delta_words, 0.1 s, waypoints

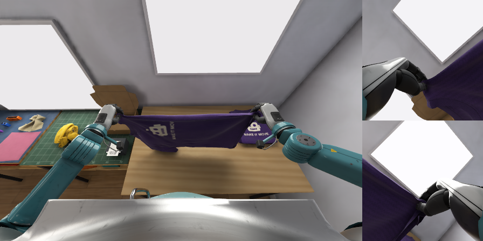R 328 411 358, -1 77 64, -1 -64 77, 0, tips 16 42 123, 20 56 126, 6 56 125. L -272 411 351, -1 77 64, 1 64 -77, 0, tips 10 -44 122, 21 -54 125, 5 -58 126. Base. Head 0 52. Camera 849, 0 79 62, 100 0 0

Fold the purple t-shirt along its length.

R right 1 down 19 near 25 tipaway 0t505536479i499473486m499487493 L down 20 near 25 tipaway 0t510466480i499523487m500514493 B500500500 E501501
